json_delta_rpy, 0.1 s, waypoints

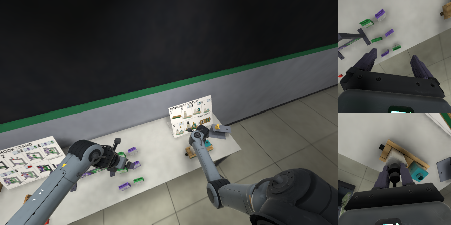R 358 -470 146, 1 1 -100, 32 -95 0, 32. L 525 -9 346, 8 -17 -98, -86 -51 2, 94. Base. Camera 215 -52 1027, 46 -43 -78, -68 -73 0

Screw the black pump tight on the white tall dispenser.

{"right": {"position": {"x": -1.0, "y": 1.0, "z": 0.9}, "rotation": {"roll": -0.2, "pitch": 0.7, "yaw": -21.0}, "grip": 0.00}, "left": {"position": {"x": 0.1, "y": 0.1, "z": -0.6}}, "base": {"forward": 0.0, "left": 0.1, "turn_left": 0.0}}
